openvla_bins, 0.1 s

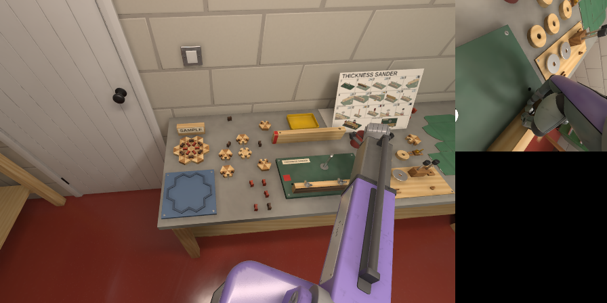R 548 119 897, -43 82 37, 87 27 41, 3, tips 16 30 121, 16 63 122, 7 32 70, -7 28 64, -17 31 57. Base. Camera 831, 0 -60 -80

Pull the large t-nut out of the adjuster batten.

128 128 128 128 128 128 36 128 128 128 128 129 128 128 128 130 128 129 131 128 128 130 128 128 128
